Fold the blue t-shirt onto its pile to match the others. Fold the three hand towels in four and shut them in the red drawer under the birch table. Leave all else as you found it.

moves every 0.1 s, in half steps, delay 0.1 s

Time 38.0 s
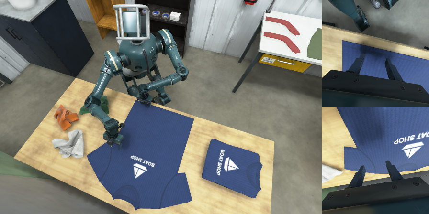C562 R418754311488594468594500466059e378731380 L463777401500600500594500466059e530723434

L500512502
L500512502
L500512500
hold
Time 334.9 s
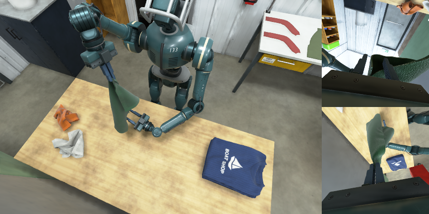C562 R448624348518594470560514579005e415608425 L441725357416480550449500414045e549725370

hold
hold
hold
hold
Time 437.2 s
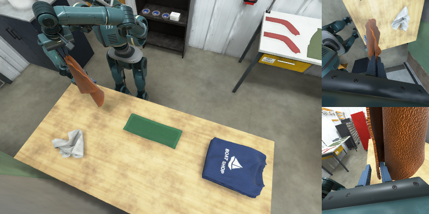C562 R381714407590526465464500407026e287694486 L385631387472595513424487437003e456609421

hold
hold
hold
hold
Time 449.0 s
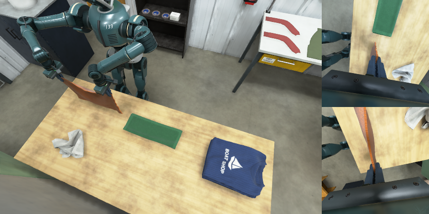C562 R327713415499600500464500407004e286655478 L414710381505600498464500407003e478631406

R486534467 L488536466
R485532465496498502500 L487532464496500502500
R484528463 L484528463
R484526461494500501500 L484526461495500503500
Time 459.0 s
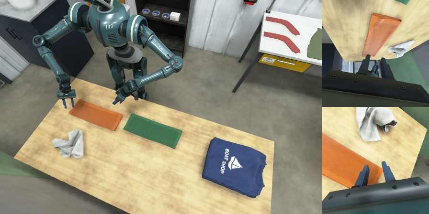C562 R324752382488583446410468471037e292685471 L413738386430571492479468407030e517688423

R507496437486524485500 L485470496517506525500
R505496442488524484503 L485474496517506525500
R504496445487526482500 L485474496519506526500
R503496445488526484500 L486476498519506526503
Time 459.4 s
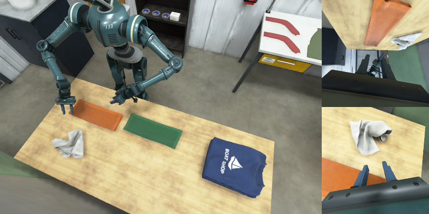C562 R326752369487580441403478491040e298689465 L410732384418558503480476405033e517690424

R503500450489518487500 L484476499517506527500
R502500453491512491500 L485478501516508528500
R500502458493510495500 L485478501516508528500
R500502458495510494500e530500475 L483478502516506528500
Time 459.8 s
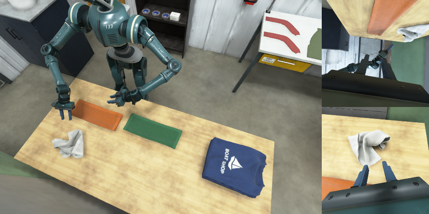C562 R326752358486576437401488507040e305692460 L407727384409539513479485403036e514695424

R499504461494510492500 L482480500517506527500
R499504461494510492500 L481480502518506529503
R498508463495508494500 L479482503517506527500
R498508463495508494500 L479482503516506528500
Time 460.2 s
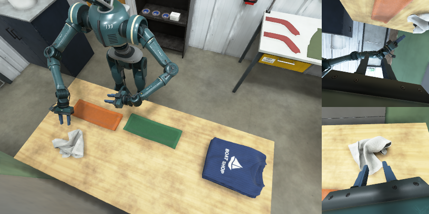C562 R326752350486575435401494515040e311693454 L403723384404518521477492403039e509703424

R499508470495508494500 L481486502515506526500
R499508474495508494500 L484488503513506523500
R498506481496506495500 L487492504510504515500
R497504490496504497500 L492494502507502510500
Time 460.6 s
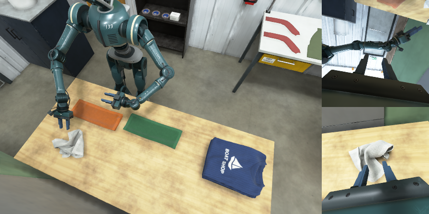C562 R325754343485573433402499520040e319694450 L399720385404497527473498404039e503710424

R497502495
R499500498 L498498501501500502500
hold
hold
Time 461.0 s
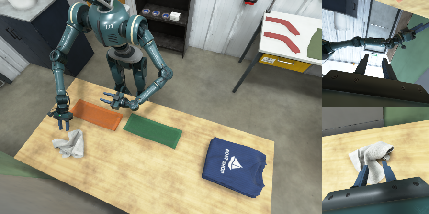C562 R325755341485572432403501522040e320695450 L398719385404492527473500404039e501712424

R500500500 L500502500
R500510500e499508498 L500510500e501506497
R500524500e499524498 L500526500e501522497
R500540500e502538499 L500540500e499538498
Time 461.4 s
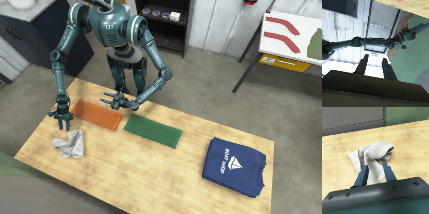C562 R325756341485572432403500522040e320695450 L398720385404492527473500404039e501712424

R500552500e506546499 L500550500e496546500
R502550499e506544499 L500548500e496544500
R500544500e502542499 L500544500e497542499
R500538500e500540500 L500540500e499540498
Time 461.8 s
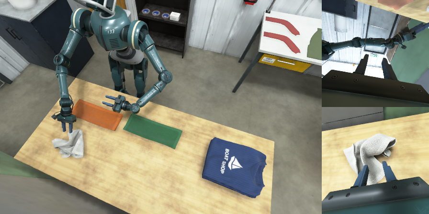C562 R325767341485572432403501522040e321704449 L398730385404492527473500404039e501721424

R500536500e498538501 L500538500e499538498
R500534500e497536499 L500534500e501538497
R498526501e494534501 L500526500e504534498
Re494518501 Le503518496
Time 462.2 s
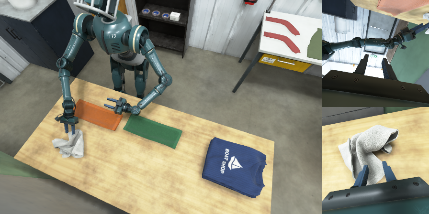C562 R325774341485572432403500522040e321712449 L398738385404492527473500404039e501729424

R500500500
hold
hold
hold
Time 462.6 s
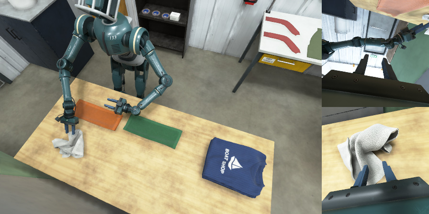C562 R325775341485572432403500522040e320715450 L398739385404492527473500404039e501731424

R496510500
R493516499
R490520498
R490518498
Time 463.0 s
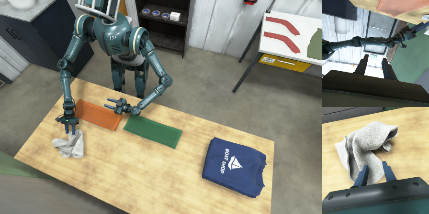C562 R324777341485572432402500522040e321715449 L398739385404492527473500404039e501732424

R493512499
hold
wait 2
R500502500
R500504500
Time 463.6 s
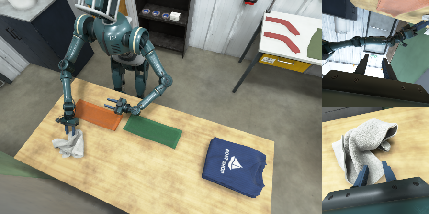C562 R323779341485572432403501522040e322716449 L398739385404492527473500404039e501732424

R500506500
R500506500
R500506500
R500506500
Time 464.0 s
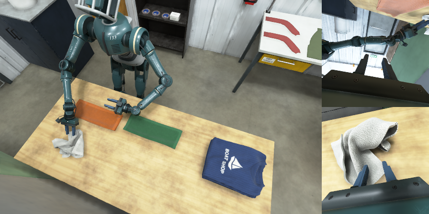C562 R323780341485572432403501522040e323717449 L398739385404492527473500404039e501732424

R500506500
R500508500
R500508500
hold
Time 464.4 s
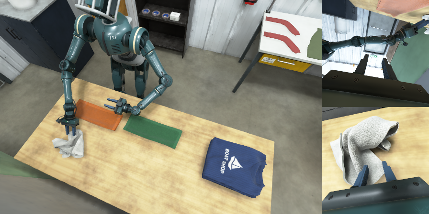C562 R323781341485572432403501522040e324717449 L398739385404492527473500404039e501732424

hold
hold
R499508503502500499492
hold
R498506501
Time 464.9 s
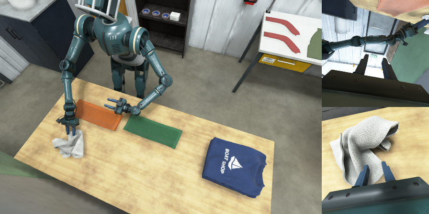C562 R323781341485572432402501522033e324717449 L398739385404492527473500404039e501732424

hold
R500508500500500500495
hold
R501506502
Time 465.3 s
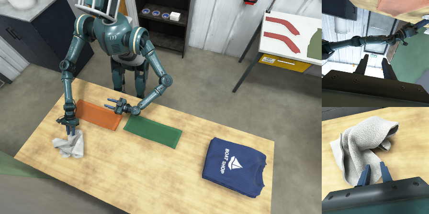C562 R323781341485572432402501522028e324717449 L398739385404492527473500404039e501732424

hold
R499506503502500499493
R499508503
hold
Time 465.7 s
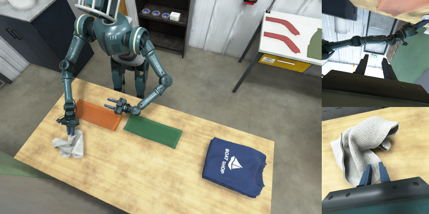C562 R323781341485572432402501522021e324717449 L398739385404492527473500404039e501732424

hold
R498506501503502501494
hold
R501508502502500499500
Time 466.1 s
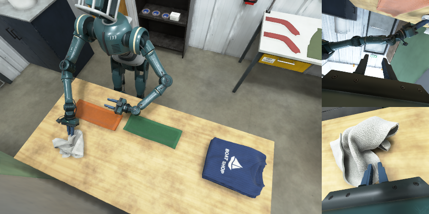C562 R323781341484572432403500523015e324717449 L398739385404492527473500404039e501732424

hold
R500508500500500500493
R500506500500500500493
R501508502502500499500
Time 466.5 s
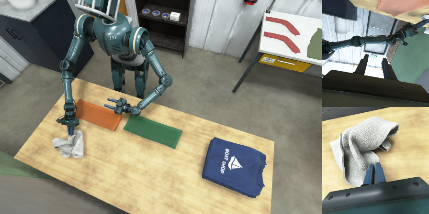C562 R323781341485572432403500522007e324717449 L398739385404492527473500404039e501732424

R499508503502500499495
hold
hold
hold
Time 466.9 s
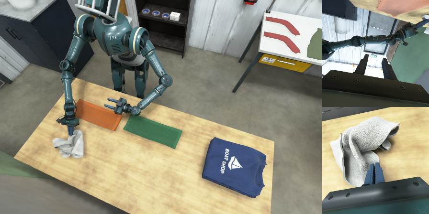C562 R323781341485572432402500522004e324717449 L398739385404492527473500404039e501732424

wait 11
R499504503 L500496500
R499492503e504486498 L500484500e500486500
R498474501e504468498 L501468497e497468499
R500454500e500454500 L500454500e499454498
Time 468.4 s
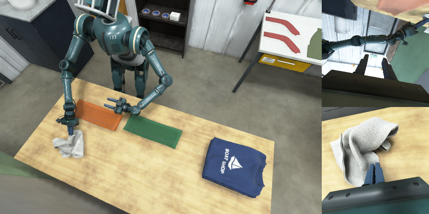C562 R323780341485572432403500522004e324717449 L398736385404492527473500404039e502731424

R500444500e494452501 L500446500e501452497
R500446500e494452501 L500448500e501454497
R500454500e498456501 L500456500e500456500
R500460500e502458499 L500460500e500458500
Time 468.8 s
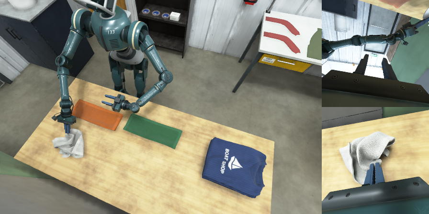C562 R323769341485572432402500522004e323707449 L398725385404492527473500404039e502721424

R500464500e504460498 L500462500e498460501
R500474500e510466497 L500474500e496464500
L500490500
hold
